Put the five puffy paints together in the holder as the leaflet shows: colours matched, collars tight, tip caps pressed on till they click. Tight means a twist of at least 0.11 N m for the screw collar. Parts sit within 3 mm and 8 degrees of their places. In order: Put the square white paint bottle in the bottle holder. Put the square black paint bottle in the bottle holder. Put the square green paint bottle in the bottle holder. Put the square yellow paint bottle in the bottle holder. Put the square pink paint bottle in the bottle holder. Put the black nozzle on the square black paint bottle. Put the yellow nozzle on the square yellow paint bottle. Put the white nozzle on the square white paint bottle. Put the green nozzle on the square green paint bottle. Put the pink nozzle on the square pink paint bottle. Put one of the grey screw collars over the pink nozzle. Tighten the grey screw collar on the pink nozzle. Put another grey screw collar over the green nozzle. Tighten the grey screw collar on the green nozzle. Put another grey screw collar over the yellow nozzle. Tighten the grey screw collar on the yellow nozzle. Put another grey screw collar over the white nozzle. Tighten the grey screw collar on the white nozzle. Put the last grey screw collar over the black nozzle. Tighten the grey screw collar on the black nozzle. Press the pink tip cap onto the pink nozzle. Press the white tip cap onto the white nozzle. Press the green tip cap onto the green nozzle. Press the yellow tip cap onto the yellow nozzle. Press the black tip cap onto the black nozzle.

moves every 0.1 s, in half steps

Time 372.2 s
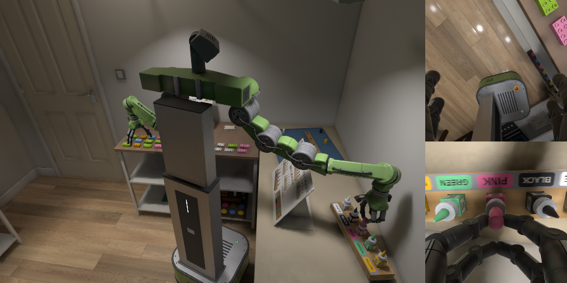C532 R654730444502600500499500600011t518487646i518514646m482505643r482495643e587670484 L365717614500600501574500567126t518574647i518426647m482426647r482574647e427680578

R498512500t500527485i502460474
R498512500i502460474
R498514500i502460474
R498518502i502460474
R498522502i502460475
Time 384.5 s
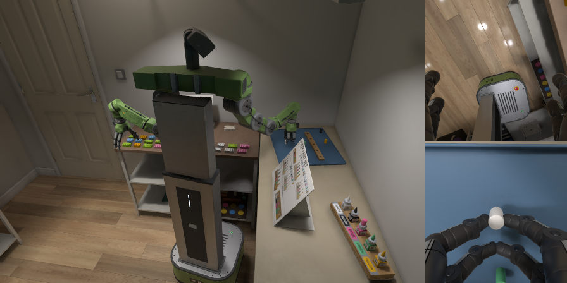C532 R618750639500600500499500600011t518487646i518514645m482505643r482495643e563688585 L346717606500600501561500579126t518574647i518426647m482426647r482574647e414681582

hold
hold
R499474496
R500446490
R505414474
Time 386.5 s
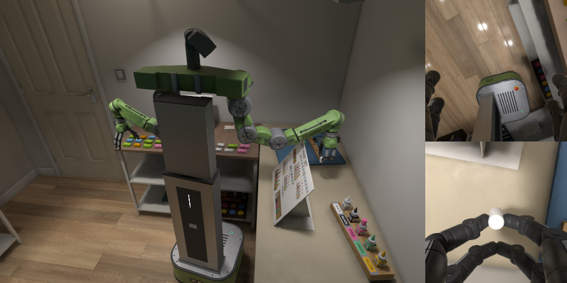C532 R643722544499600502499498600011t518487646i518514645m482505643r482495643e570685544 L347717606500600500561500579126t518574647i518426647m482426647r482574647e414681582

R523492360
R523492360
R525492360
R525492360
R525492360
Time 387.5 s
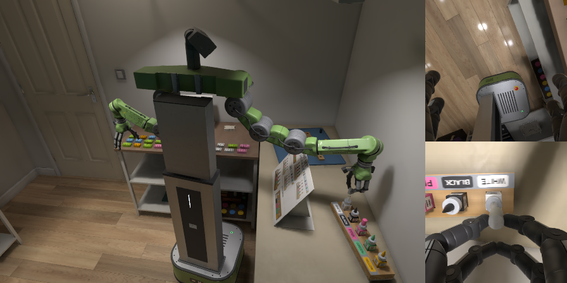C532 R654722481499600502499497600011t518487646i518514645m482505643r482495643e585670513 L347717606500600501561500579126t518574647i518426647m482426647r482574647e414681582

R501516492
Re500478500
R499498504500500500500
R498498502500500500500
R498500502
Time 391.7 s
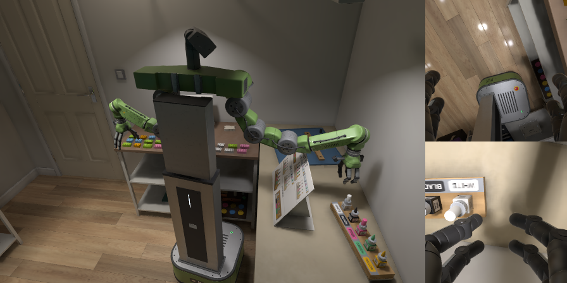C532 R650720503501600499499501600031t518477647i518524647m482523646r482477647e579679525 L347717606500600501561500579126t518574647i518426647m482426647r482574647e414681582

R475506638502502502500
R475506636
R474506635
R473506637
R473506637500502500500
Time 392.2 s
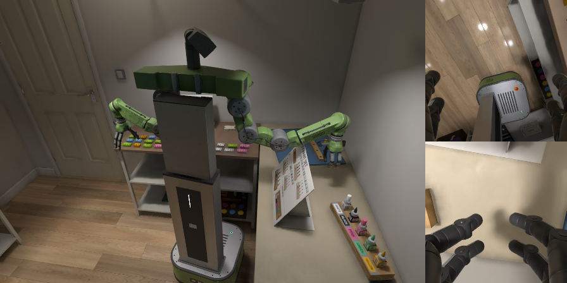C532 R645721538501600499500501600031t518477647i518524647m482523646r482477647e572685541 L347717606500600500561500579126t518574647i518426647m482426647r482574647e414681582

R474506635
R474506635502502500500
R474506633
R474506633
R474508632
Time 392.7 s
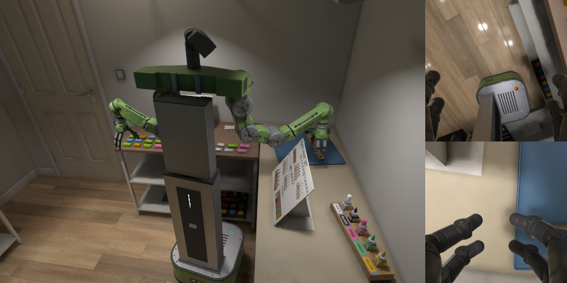C532 R639723573501600498501502600031t518477647i518524647m482523646r482477647e569687555 L347717606500600500561500579126t518574647i518426647m482426647r482574647e414681582

R476514622
R479520604
R485522570
R491522539
R496514513
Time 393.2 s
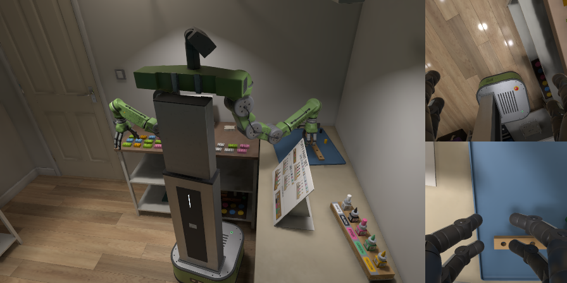C532 R635728596501600498501502600031t518477647i518524647m482523646r482477647e568690565 L347717607500600500561500579126t518574647i518426647m482426647r482574647e414681582

R500504502502502500500
hold
Re491474496
R498500498
Re489474494
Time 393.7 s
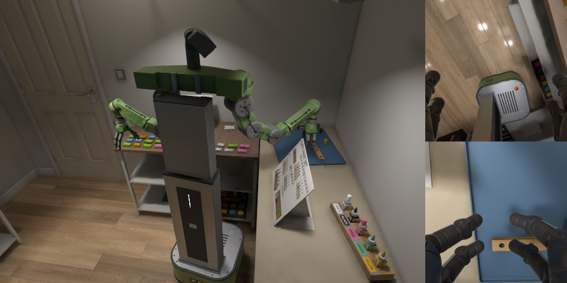C532 R635729597500600499502501600031t518477647i518524647m482523646r482477647e569690566 L347717607500600500561500579126t518574647i518426647m482426647r482574647e414681582

R499500496
Re489472492
R499498496
hold
R498498498
hold
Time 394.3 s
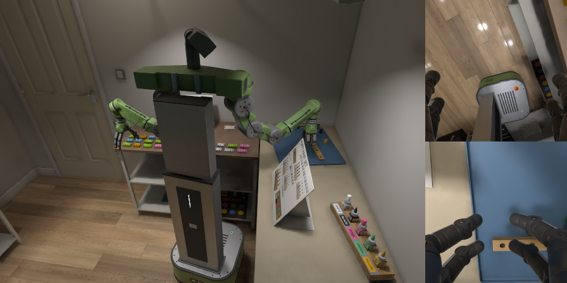C532 R635729597500600499502501600031t518477647i518524647m482523646r482477647e568690565 L347717607500600500561500579126t518574647i518426647m482426647r482574647e414681582

B503497500
B513490500
B526480501
B535473501
B537471502
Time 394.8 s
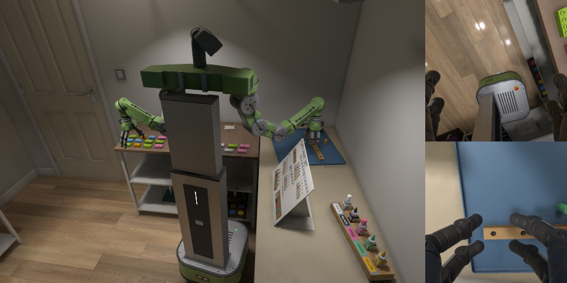C532 R645728603501600499502501600031t518477647i518524647m482523646r482477647e578690571 L357717613500600501561499579126t518574647i518426647m482426647r482574647e424681587

B532475501
B521484501
hold
hold
hold
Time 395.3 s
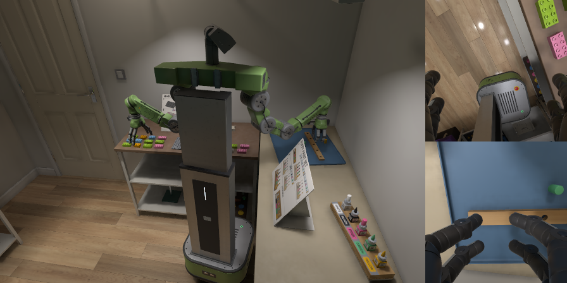C532 R653729609501600499502501600031t518477647i518524647m482523646r482477647e587690577 L365717617500600501561500579126t518574647i518426647m482426647r482574647e433681593

hold
hold
hold
hold
hold
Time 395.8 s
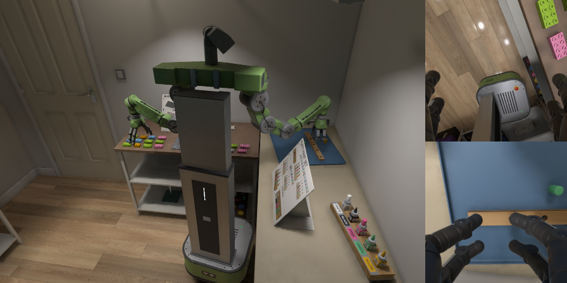C532 R654730610500600499502501600031t518477647i518524647m482523646r482477647e587690578 L366717618499600500561500579126t518574647i518426647m482426647r482574647e433681593

hold
hold
R494508519
R495524548
R491544584
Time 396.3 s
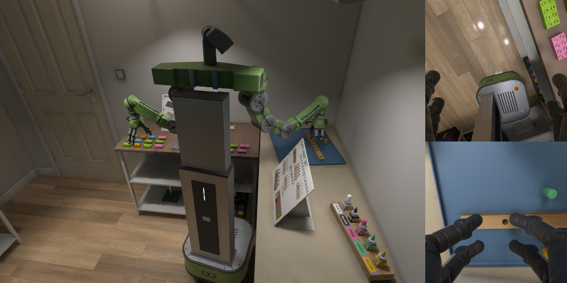C532 R653732615500600499502501600031t518477647i518524647m482523646r482477647e588690580 L365717618500600500561500579126t518574647i518426647m482426647r482574647e433681593

R487554605502500500500
R484560611
R483556601
R487548571
R492536541505502497500
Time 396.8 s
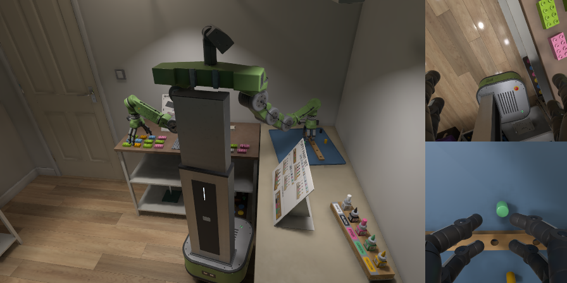C532 R650747639499600499502501600031t518477647i518524647m482523646r482477647e589686592 L365717618500600500561500579126t518574647i518426647m482426647r482574647e433681593

R497520516
R499506504502500498500
hold
hold
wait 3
R500496498
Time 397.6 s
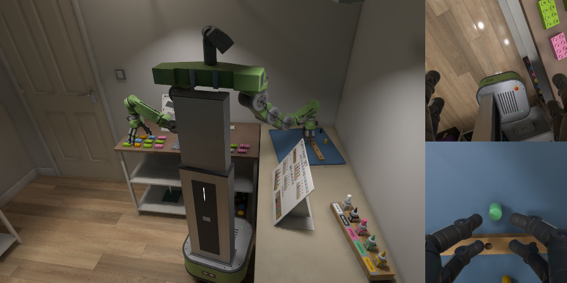C532 R650748640500600500502500600031t518477647i518524647m482523646r482477647e589686593 L365717618500600500561500579126t518574647i518426647m482426647r482574647e433681593

hold
hold
hold
R500516500t500502499i500497499m500499500r500502500
R500532498t500508498i500490497m500491498r500510498
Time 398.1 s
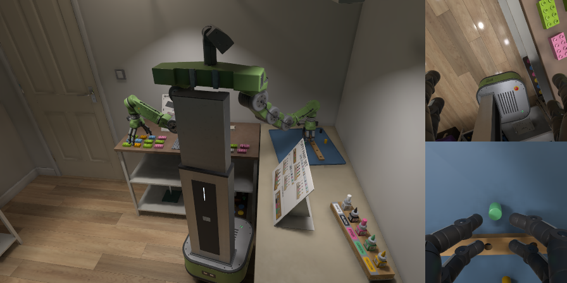C532 R650750640500600500502500600029t518478646i518522646m482523646r482477646e589686593 L365717618500600500561500579126t518574647i518426647m482426647r482574647e433681593

R498536498t500505500i500495500m500496500r500505500
R498528498t500504501i500497501m500496501r500504501
R498516500t500503501i500498501m500498501r500503501
Rt500504500i500496500m500496500r500504500
Rt500503499i500496499m500496499r500505499
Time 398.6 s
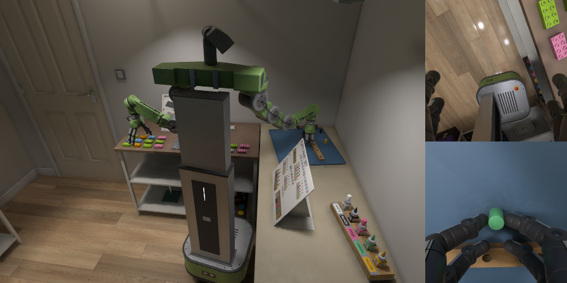C532 R650756640500600500502500600017t518484647i518517647m482517647r482484647e590686593 L366717618500600500561500579126t518574647i518426647m482426647r482574647e433681593

Rt500511495i500484494m500484494r500516493
Rt500518491i500474487m500475488r500525487
Rt500518492
R498494498t500519491i500473486m500483490r500517490
R500478498t500525487i500464479m500474484r500525484
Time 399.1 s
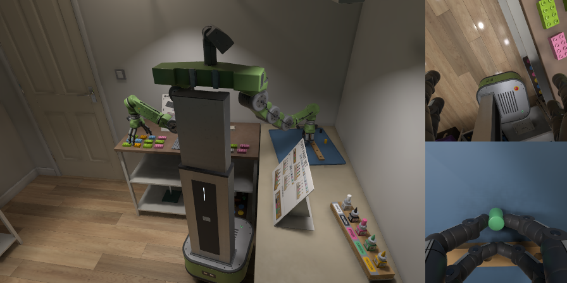C532 R650755640500600500502500600012t518487646i518514646m482506642r482495642e589686593 L366717618500600500561500579126t518574647i518426647m482426647r482574647e433681593

R504460501t500526486i500463478m500473483r500526483
R514442511500496500500t500527485i500462477m500472482r500527482
R527434521500494500500
R529444522500494500500
R520464514500496502500
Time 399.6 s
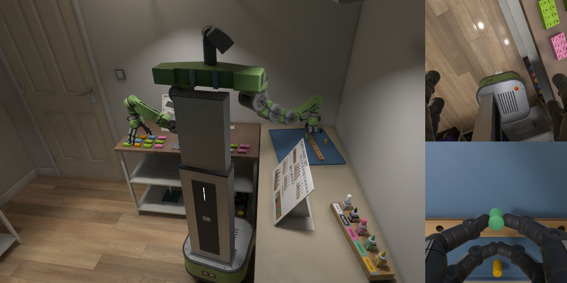C532 R655742644500600500499500600011t518487646i518514646m482505642r482496642e594679596 L365717618500600500561500579126t518574647i518426647m482426647r482574647e433681593

R509482506
hold
hold
hold
B497500500
B489499500
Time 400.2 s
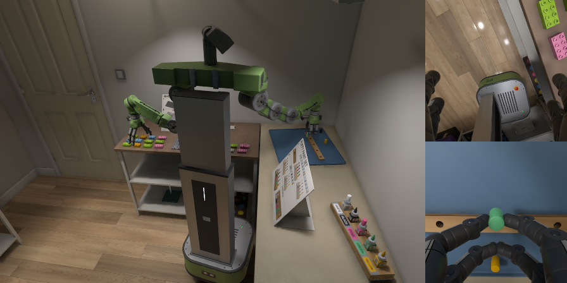C532 R656740645500600500498500600011t518487646i518514646m482505642r482496642e595676597 L365717618500600500561500579126t518574647i518426647m482426647r482574647e433681593

B476498499
R497494493 B463497499
B452497499
B442497499
B436496499
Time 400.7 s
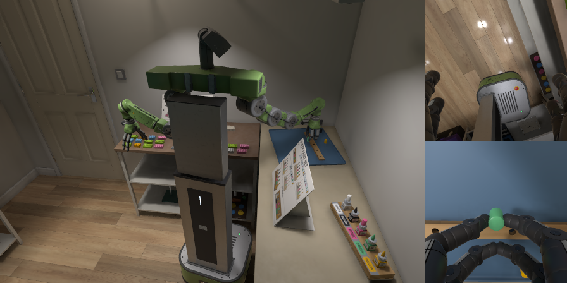C532 R651740625500600500499500600011t518487646i518514646m482505642r482496642e590677578 L360717599500600500561500579126t518574647i518426647m482426647r482574647e428681574

B433496498
B432496498
B434496498
B439496499
B446497499
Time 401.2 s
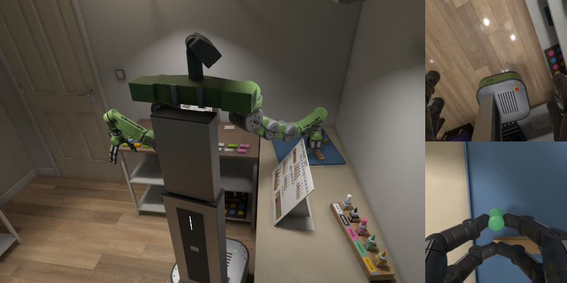C532 R642740592500600500499500600011t518487646i518514646m482505642r482496642e580676545 L351717567500600501561500579126t518574647i518426647m482426647r482574647e418681542

B455497499
B467498499
B480499500
hold
R501504508498500500500
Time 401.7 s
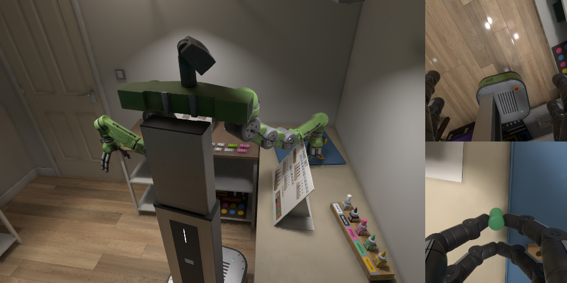C532 R637740576500600501499499600011t518487646i518514646m482505642r482496642e576676531 L346717552500600501562499579126t518574647i518426647m482426647r482574647e414681528

hold
hold
hold
hold
hold
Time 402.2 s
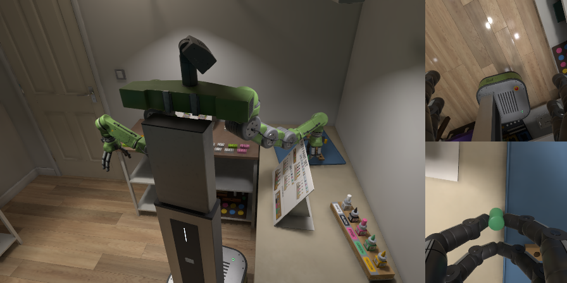C532 R637740578500600500499500600011t518487646i518514646m482505642r482496642e576676531 L346717553500600500562500579126t518574647i518426647m482426647r482574647e414681528

hold
hold
hold
R498476498
R499448494
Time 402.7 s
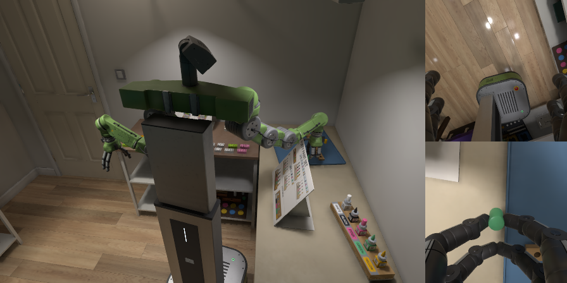C532 R637739578500600500499500600011t518487646i518514646m482505642r482496642e576676531 L346717554500600500562500579126t518574647i518426647m482426647r482574647e414681528

R501416484
R504400466
R511406435
R515430403
R515460377
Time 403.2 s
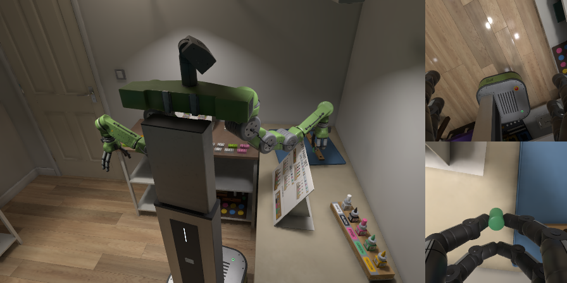C532 R639718566501600501499499600011t518487646i518514646m482505642r482496642e577677525 L346717553500600500562500579126t518574647i518426647m482426647r482574647e414681528

R516482365
R515496358
R515498356
R515500358500500500500
R513500358
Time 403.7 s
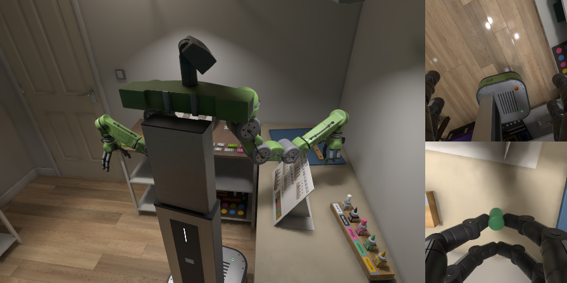C532 R643716531501600501499499600011t518487646i518514646m482505642r482496642e575681507 L346717553500600500562500579126t518574647i518426647m482426647r482574647e414681528

R513500358
R513500358
R515500358
R515500358
R514498360
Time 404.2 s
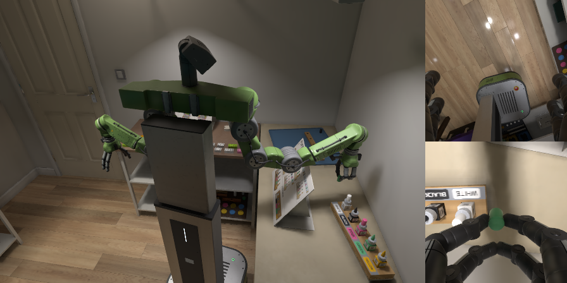C532 R647716495501600502499498600011t518487646i518514646m482505642r482496642e574681491 L346717553500600500562500579126t518574647i518426647m482426647r482574647e414681528

R514498360500500498500
R514498360
R514500362
R514498362
R514498362
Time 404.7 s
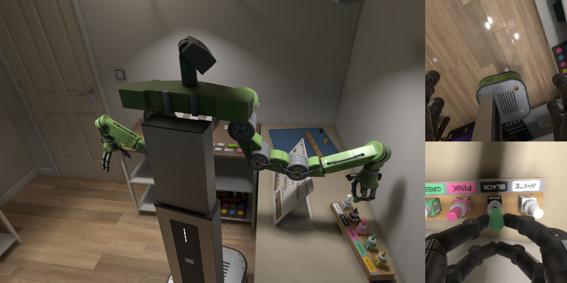C532 R650716459501600503499497600011t518487646i518514646m482505642r482496642e578678474 L346717553500600501562500579126t518574647i518426647m482426647r482574647e414681528

R514500362
R513504366498500498500
R512514384
R510522410
R505530448
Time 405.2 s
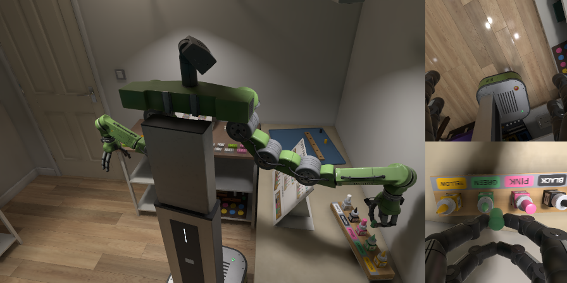C532 R653719428501600503499497600011t518487646i518514646m482505642r482496642e584670458 L346717553500600501562500579126t518574647i518426647m482426647r482574647e414681528

R501530480t500526486i500462476
R500520498
hold
hold
hold
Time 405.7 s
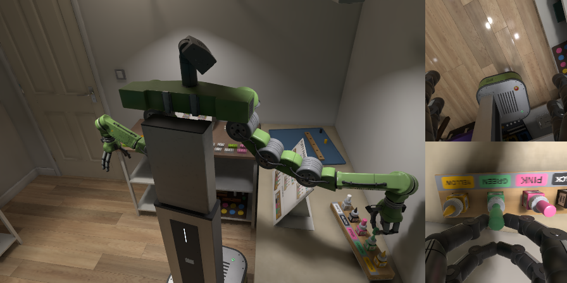C532 R654723425502600502499498600011t518487646i518514645m482505642r482496642e584671457 L346717553500600500562500579126t518574647i518426647m482426647r482574647e414681528

hold
hold
R497498504
hold
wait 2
R500508500
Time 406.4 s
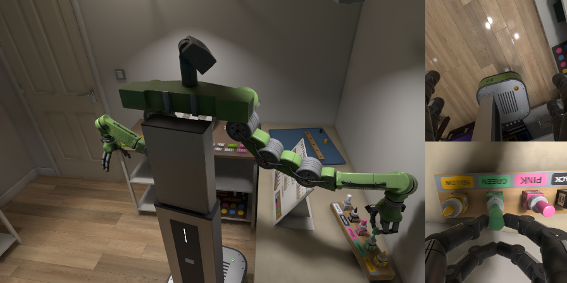C532 R654723425502600502499498600011t518487646i518514645m482505642r482496642e584671457 L346717553500600501562500579126t518574647i518426647m482426647r482574647e414681528

R502520500498500500500
R500528502
R500528502
R498522502
R498516500
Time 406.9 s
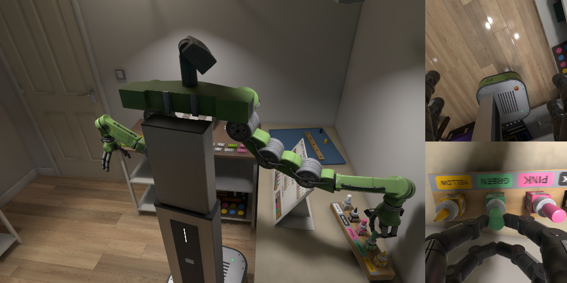C532 R654730425502600501499499600011t518487646i518514645m482505642r482496642e584673458 L346717553500600501562500579126t518574647i518426647m482426647r482574647e414681528

R498514502
R498514500
R498514502
R498514502
R496518501
